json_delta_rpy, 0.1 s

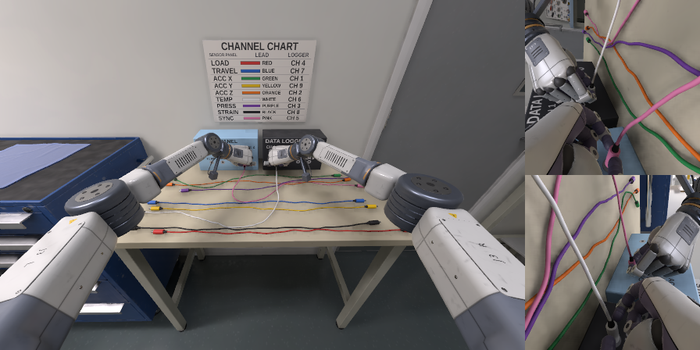R 811 -60 41, 73 2 -69, -3 100 0, 9, tips 19 30 106, 18 64 107, 6 44 70, -10 41 62, -21 40 54. L 812 77 39, 70 -2 -71, 4 100 0, 3, tips 19 -34 106, 19 -58 108, 6 -45 63, -10 -43 56, -22 -41 51. Base. Head 0 34. Camera 137 0 434, 83 0 -55, 0 -100 0

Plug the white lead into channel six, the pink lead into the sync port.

{"left": {"grip": 0.00}}
